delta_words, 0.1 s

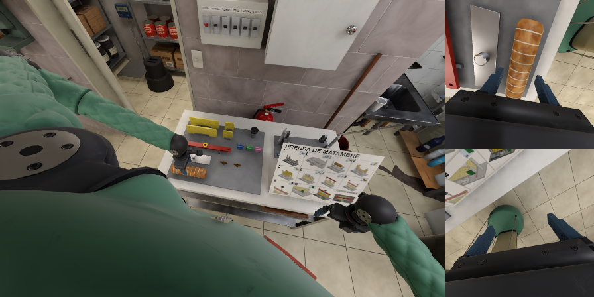R 437 694 96, 0 100 0, 88 0 -48, 110. L -191 768 374, 0 100 0, -19 0 -98, 66. Base. Head 29 57. Camera 856, 0 84 54, 100 0 0

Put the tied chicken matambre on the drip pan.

R right 0 tipaway 0 L right 1 down 23 near 1 tipaway 0 open 8 B500500500
